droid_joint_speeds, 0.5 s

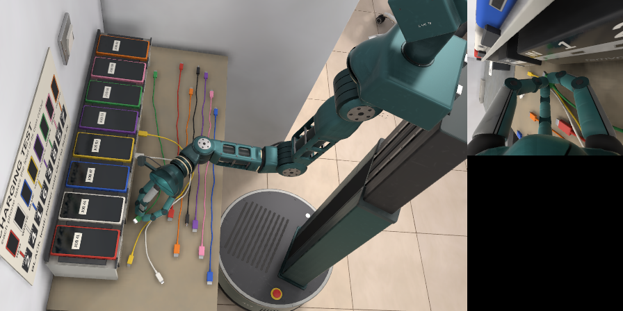R joints -24 5 93 93 -50 94, 443 355 46, 23 81 -54, -15 -52 -84, 3, tips 0 -2 146, 11 7 151, -13 7 153. Torso joints 663. Base. Camera 205 733 1228, 7 -49 -87, -89 -41 17

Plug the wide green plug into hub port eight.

[0.12, -0.11, 0.10, 0.01, 0.00, -0.01, 1.00, 0.000, -0.004, 0.003, 0.004, 0.001, 0.004, -0.004, 0.002, 0.004, 0.000, 0.000, 0.000, 0.000]
